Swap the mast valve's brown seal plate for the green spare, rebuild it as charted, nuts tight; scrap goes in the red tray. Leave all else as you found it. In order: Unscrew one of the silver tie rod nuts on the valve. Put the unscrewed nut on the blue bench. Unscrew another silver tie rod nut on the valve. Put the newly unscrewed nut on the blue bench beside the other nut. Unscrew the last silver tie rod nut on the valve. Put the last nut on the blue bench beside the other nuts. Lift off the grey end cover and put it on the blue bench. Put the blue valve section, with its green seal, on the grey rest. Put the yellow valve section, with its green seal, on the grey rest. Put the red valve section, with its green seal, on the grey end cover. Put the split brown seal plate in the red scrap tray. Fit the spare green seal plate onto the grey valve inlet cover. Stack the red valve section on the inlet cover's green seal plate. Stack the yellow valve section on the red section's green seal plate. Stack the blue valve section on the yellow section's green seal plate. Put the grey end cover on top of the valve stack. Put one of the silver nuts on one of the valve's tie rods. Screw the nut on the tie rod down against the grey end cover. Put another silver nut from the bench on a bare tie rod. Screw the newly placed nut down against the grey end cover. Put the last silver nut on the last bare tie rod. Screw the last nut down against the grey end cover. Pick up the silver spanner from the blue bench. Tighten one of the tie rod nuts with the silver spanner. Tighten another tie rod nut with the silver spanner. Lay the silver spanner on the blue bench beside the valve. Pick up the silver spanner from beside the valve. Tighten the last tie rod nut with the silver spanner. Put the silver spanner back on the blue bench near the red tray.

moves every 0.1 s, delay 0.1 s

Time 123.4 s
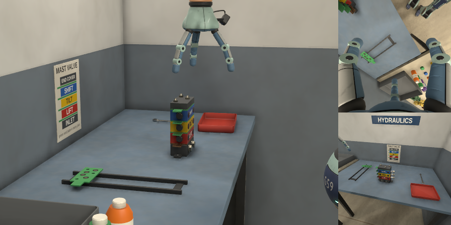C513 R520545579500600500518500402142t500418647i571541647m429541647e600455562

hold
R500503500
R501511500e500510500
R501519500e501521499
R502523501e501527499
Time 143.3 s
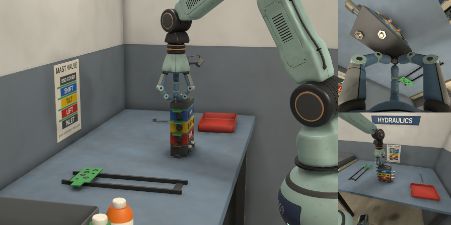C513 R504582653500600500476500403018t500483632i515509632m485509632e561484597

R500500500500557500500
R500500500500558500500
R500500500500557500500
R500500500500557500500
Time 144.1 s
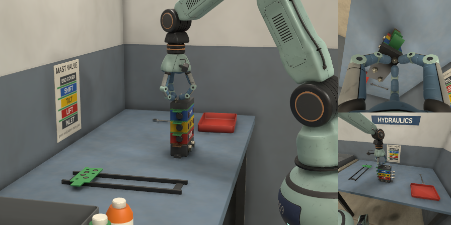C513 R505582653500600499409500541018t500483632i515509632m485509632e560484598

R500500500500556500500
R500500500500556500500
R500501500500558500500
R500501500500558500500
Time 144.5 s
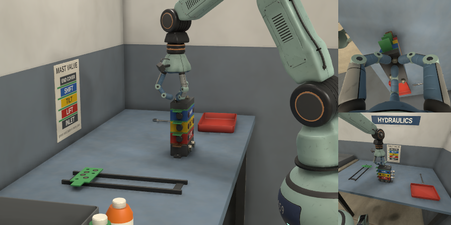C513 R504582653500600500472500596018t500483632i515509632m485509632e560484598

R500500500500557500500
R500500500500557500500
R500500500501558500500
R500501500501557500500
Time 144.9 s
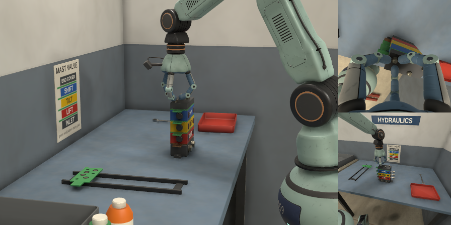C513 R504582653500600500556500583018t500483632i515509632m485509632e560484597

R500501500500557500500t500505500i496498500m504497500
R500501500500557500500
R500501500500553500500t500505500i496498500m504497500
R500501500500533500500t500504500i496497500m504498500
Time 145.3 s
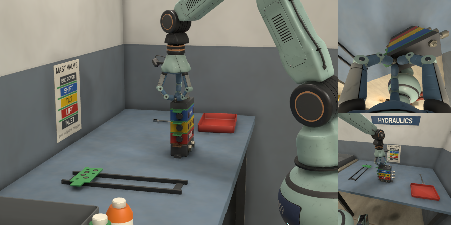C513 R504583653500600500599500513010t500488632i511507632m489506633e560484598

R500501500500512500500t500499500i496497500m504498500
Rt500499500i500499500m501500500
Rt500503497i496497496m505497496
R499501500500495500500t500504498
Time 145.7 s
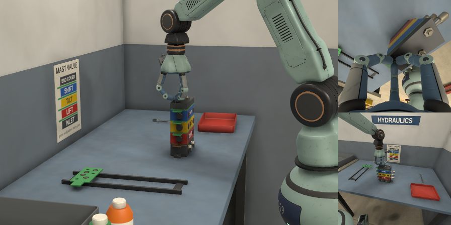C513 R505583653500600500600500502008t500488632i510505632m490505633e560484598

R500501500500475500500
R500501500500454500500i495497496
R500501500500445500500t500504498i494497496m506497496
R500501500500443500500t500505497m506496495
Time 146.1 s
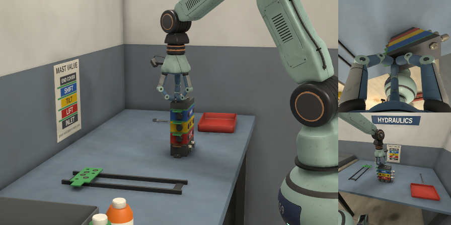C513 R504583653500600500582500557008t500488632i511506632m490506632e560484598

R500501500500443500500i493496495m507496495
R500501500500442500500i492495494m508495494
R500500500500442500500t500506497i491495494
R500500499500442500500t500507496i491495493m509494493
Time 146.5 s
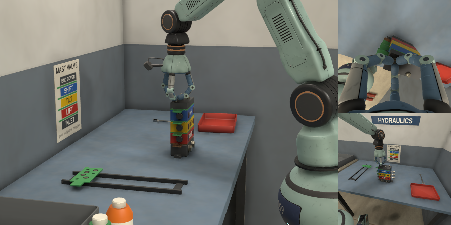C513 R504583653500600500510500600008t500488632i511506632m490506632e560484597

R500501499500442500500i490494493m510494493
R500501500500442499500t500507495i489494492m511493492
R500501500500443499500t500508495i488493491m511493491
R500501499500444500500
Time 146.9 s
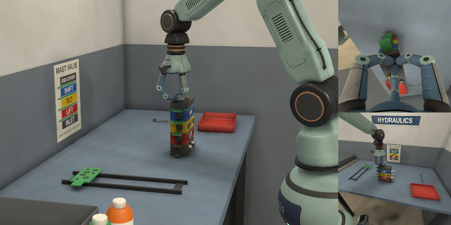C513 R504583653500600500430500571007t500489632i510506632m490506633e560484598

R500501499500443500500t500509494i487492490m513492490
R500501499500442500500
R500501499500443500500t500510493i486492488m514491488
R500501499500443499500
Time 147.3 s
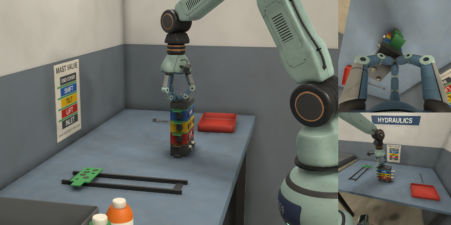C513 R504583653499600500400499492007t500489632i510506632m490506633e561484597

R500501499500443499500t500511492i485491487m515491487
R500501499500443500500
R500501499500443500500t500512491i484490486m516490486
R500501499500444500500i483490485m517490485
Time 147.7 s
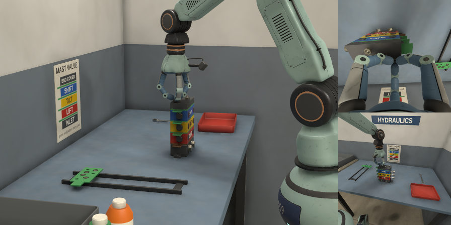C513 R504583653500600500443500418007t500489632i510506632m490506633e560484597

R500501499500444499500
R500501499500442499500t500513490i482489484m518489484
R500501499500443500500
R501501499500447500500t500511492i485492488m514491488
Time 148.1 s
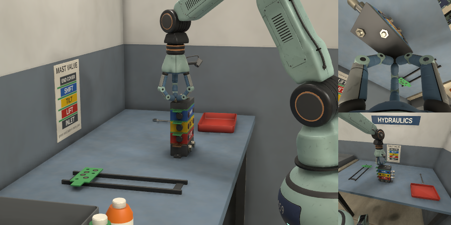C513 R504583653500600500526500403007t500488632i510506632m490506633e560484597

R501500500500467500500t500504498i495497497m505497497
Rt500499500i501501500m499501500
Rt500497500i503502500m497502500
Rt500495500i505503500m495503500
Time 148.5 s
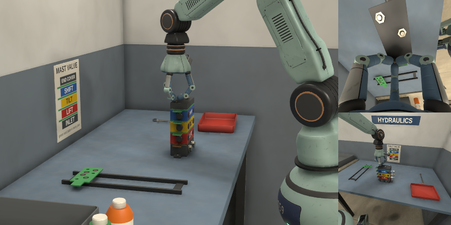C513 R504583653500600500552500415009t500487632i511506632m489506632e560484597

Ri504502500
Rt500497500
hold
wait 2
R499499500500504500500
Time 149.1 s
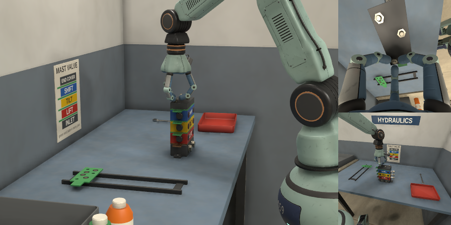C513 R505583653500600500552500415018t500483632i515508632m485509633e561484597

R500498500500524500500
R500499500500545500500
R500499500500556500500
R500500500500557500500
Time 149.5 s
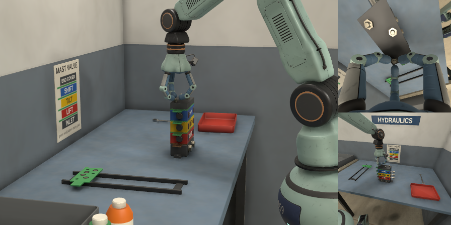C513 R504582653500600500509500400018t500483632i515508632m485509633e561484597

R500500500500557500500
R500500500500557500500
R500500500500558500500
R500500500500558500500
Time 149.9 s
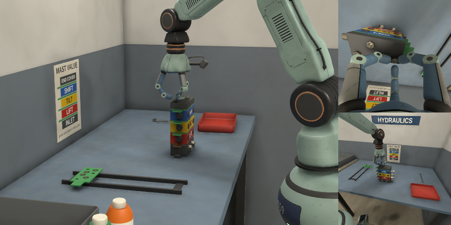C513 R504582653500600500430500429018t500483632i515508632m485509633e561484597

R500500500500558500500
R500500500500557501500
R500500500500558501500
R500500500500558500500
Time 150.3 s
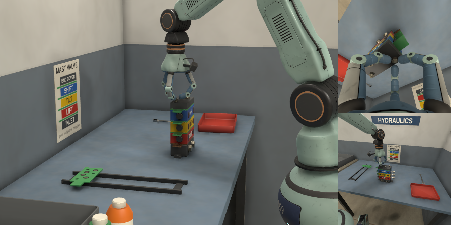C513 R504582653500600500400500509018t500483632i515508632m485509633e561484597

R500500500500557500500
R500500500500556500500
R500500500500557500500
R500500500500558500500
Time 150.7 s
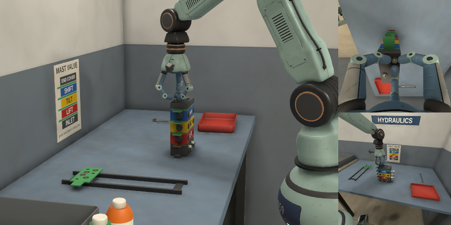C513 R504582653500600500443500582018t500483632i515508632m485509633e561484597

R500500500500556501500
R500500500500558501500
R500500500500558500500
R500500500500557500500
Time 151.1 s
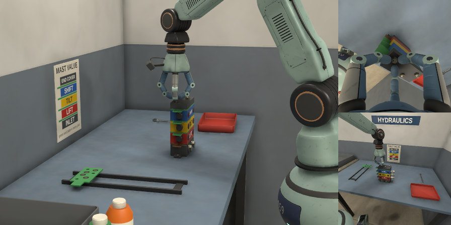C513 R504582653500600500527500596018t500483632i515508632m485509633e561484597

R500501500500556500500
R500502500500557500500t500505500i496498500m504497500
R500502500500558500500
R500501499500554500500t500505500i496498500m505497500
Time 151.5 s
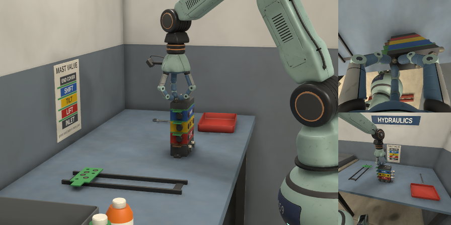C513 R504583653500600500591500542014t500485632i513508632m487508633e560484598

R500501500500533500500t500504500i496498500m505497500
R500500500500511500500t500504500i496498500m505497500
Rt500501499i497498498m504498497
Rt500503497i495497496m505497495
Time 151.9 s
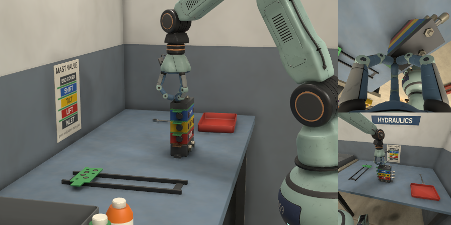C513 R504582653500600500600500502007t500489633i511506633m490506634e560484597

R500502500500496500500
R500501500500476500500
R500501500500454500500m506497496
R500501500500444500500t500504497i494497495
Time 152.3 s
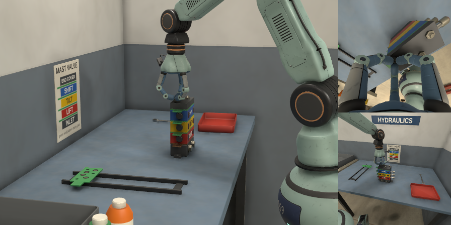C513 R504583653500600500596500527007t500488632i511506633m490505633e560484598

R500501500500443500500t500505497i493496495m507496495
R500501500500441500500
R500500500500442500500t500506496i492495494m508495494
R500500500500444500500i491495493m509495493
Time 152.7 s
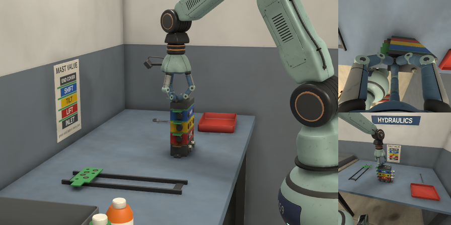C513 R505583653500600500541500591007t500488632i511506632m490506633e561484597

R499501500500443500500
R499500500500443500500t500507495i490494492m510494492
R500500499500443500500t500508495i489493492m511493492
R500500499500443500500t500508494i488493491m512493491
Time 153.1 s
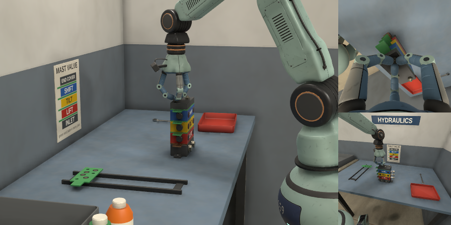C513 R505583653500600500457500590007t500488632i511506632m490506633e561484597

R500500499500442500500
R500501499500442499500t500509493i487492489m513492489
R500500499500442499500
R500500499500443500500t500510493i486491488m514491488
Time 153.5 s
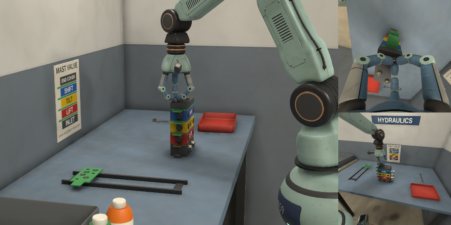C513 R504582653500600500403500524007t500489632i511506632m490506633e560484598

R500500499500444500500
R500500499500444500500t500511492i484491487m515491487
R500500499500443500500t500512491i484490486m516490486
R500500499500442500500
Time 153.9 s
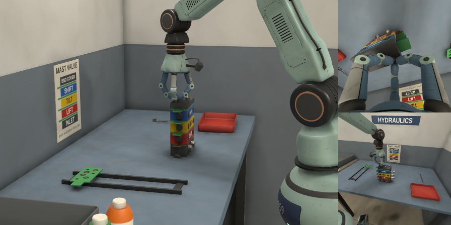C513 R504582653500600500418500442007t500488632i511506632m490506633e560484597

R500500499500442499500i483490485m517490485
R501500499500444499500t500513490i482490484m518489484
R501500499500442500500
R501500499500443500500
